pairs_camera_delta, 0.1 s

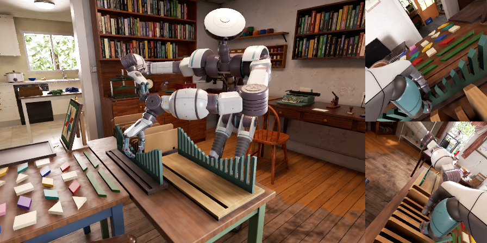R -244 -138 1314, 0 97 26, 59 21 -78, 17, tips 21 39 153, 30 77 155, 6 77 154. L -227 149 1040, 2 97 26, 80 -17 57, 19, tips 18 -38 153, 30 -78 154, 6 -78 154. Base. Camera 487, -1 -97 -26

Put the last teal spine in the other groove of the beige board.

R: position x=+0 y=+0 z=+0 grip=+1 thumb thumb_x=+0 thumb_y=+0 thumb_z=+0 index index_x=+0 index_y=+0 index_z=+0 middle middle_x=+0 middle_y=+0 middle_z=+0 | L: position x=+0 y=+17 z=+5 grip=+1 thumb thumb_x=+0 thumb_y=+1 thumb_z=+0 index index_x=+0 index_y=+0 index_z=+0 middle middle_x=+0 middle_y=+0 middle_z=+0 | base forward=+0 left=+0 turn_left=+0.0
